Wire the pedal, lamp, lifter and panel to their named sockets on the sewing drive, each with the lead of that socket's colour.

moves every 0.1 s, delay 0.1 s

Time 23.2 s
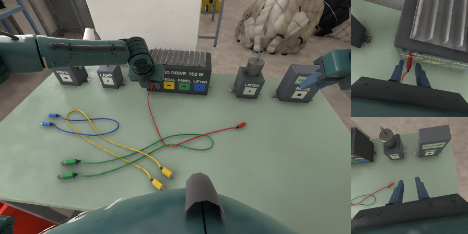C548 R589570341499586550600500502031e628557259 L480601382506587548599501488031e415535315 E507548

L529475471500512500500
L538482470500515500500e510487503
L544489471500517500500
L546495473500518500500
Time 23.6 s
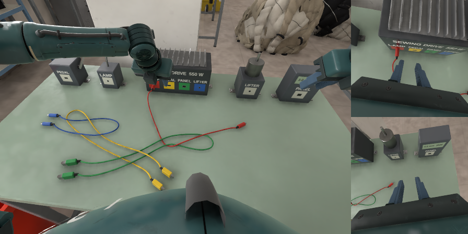C548 R589570341499586550600500502031e628557259 L493592371515587547595500470031e417530316 E507548

L548499474500518500500
L548502476500517500500
L548504477500517500500e529502508
L548506478500518499500e531502507
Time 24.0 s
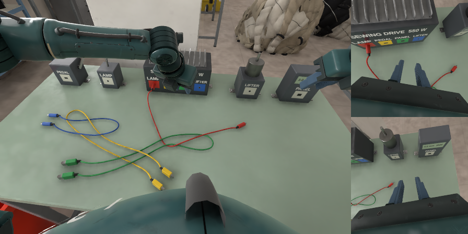C548 R589570341499586550600500502031e628557259 L513592360526587541585500447031e428531319 E507548

L549507478500518499500
L548509479500518500500
L548510479500518500500
L548513480500517499500
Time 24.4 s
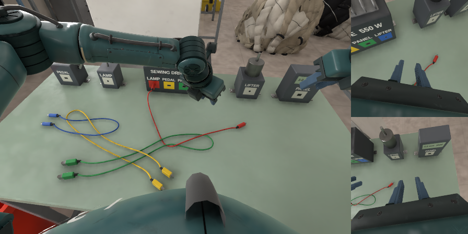C548 R589570341499586550600500502031e628557259 L533595351536587533568500426031e442534321 E507548

L545516482500516499500e536511500
L539517485501514500500
L530517488501510500500
L519517492500505500500
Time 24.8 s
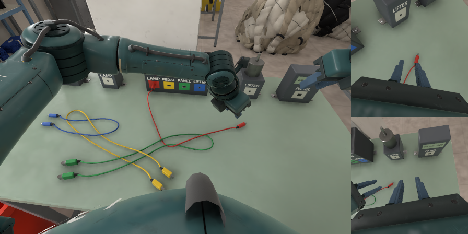C548 R589570341499586550600500502031e628557259 L551602343542587525550500413031e455539321 E507548

L510514496
L504507499
hold
hold
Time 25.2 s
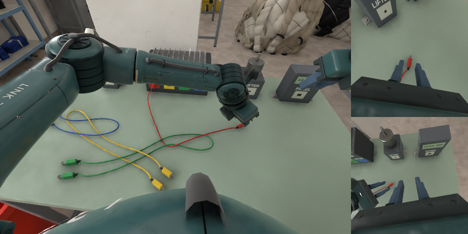C548 R589570341499586550600500502031e628557259 L555606342543587523548500412031e458542320 E507548

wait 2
L502507501
L504513501
L504516500
L502513499
